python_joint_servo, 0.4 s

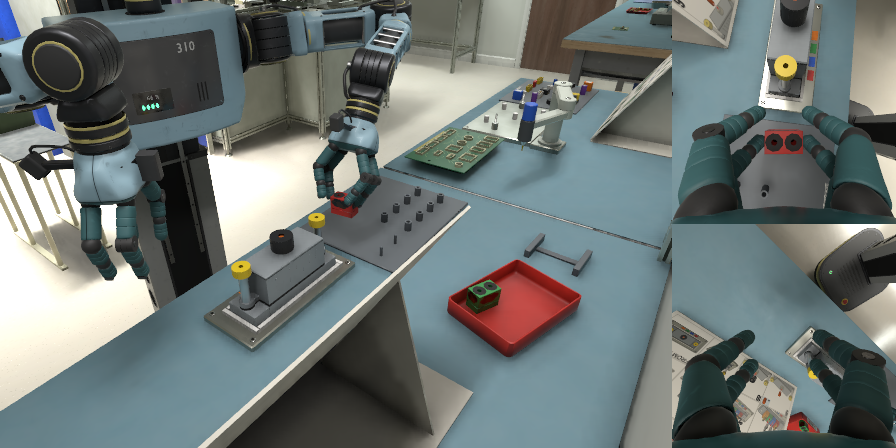R joints 100 47 -87 98 -82 99 87, 482 -195 190, 0 0 -100, -82 57 0, 60, tips 19 -38 131, 19 38 131, -19 38 131, -19 -38 131. L joints 100 74 -104 128 -81 55 -107, 420 160 113, 19 -48 -86, -93 -38 0, 37, tips 18 26 132, 19 -27 131, -19 -29 131, -19 29 131. Torso joints 680. Base. Camera 997 -270 508, -68 50 -53, 60 80 -2
right.servo_j([1.751, 0.816, -1.515, 1.716, -1.423, 1.733, 1.526])
right.gripper.move(0.060)
right.move_thumb(0.019, -0.038, 0.131)
right.move_index(0.019, 0.038, 0.131)
right.move_middle(-0.019, 0.038, 0.131)
right.move_ring(-0.019, -0.038, 0.131)
left.servo_j([1.751, 1.287, -1.814, 2.227, -1.416, 0.965, -1.874])
left.gripper.move(0.037)
left.move_thumb(0.018, 0.026, 0.132)
left.move_index(0.019, -0.027, 0.131)
left.move_middle(-0.019, -0.029, 0.131)
left.move_ring(-0.019, 0.029, 0.131)
torso.move(0.680)
base.move(0.000, 0.000, 0.000)

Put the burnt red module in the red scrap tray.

left.servo_j([1.792, 1.084, -1.862, 1.913, -1.708, 0.946, -1.168])
left.move_thumb(0.019, 0.026, 0.132)
left.move_index(0.019, -0.026, 0.131)
left.move_middle(-0.019, -0.024, 0.130)
left.move_ring(-0.019, 0.024, 0.130)
